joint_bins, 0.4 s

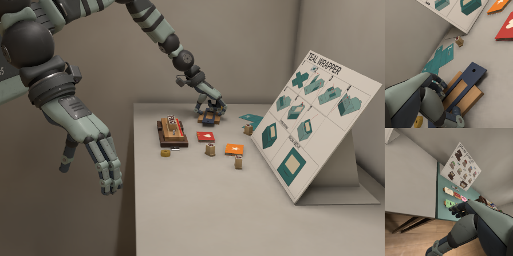R joints 149 65 40 115 69 10 -28, 483 -379 175, 0 0 -100, 94 -34 0, 81, tips 13 -10 103, 18 89 104, 3 90 105, -11 90 102. L joints 126 44 -16 81 -15 -6 -37, 526 513 11, 0 0 -100, -100 -9 0, 31, tips 13 -10 91, 13 -69 92, 5 -36 63, -8 -34 55. Torso joints 673. Base. Camera 738 -972 461, -17 93 -31, 98 19 4

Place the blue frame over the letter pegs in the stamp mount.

128 128 128 128 128 128 128 255 128 128 128 128 128 128 128 128 128 128 128 128 128 128 128 129 128 129 128 71 129 123 128 129 132 128 128 128 128 128 128 128 128 128 128 128
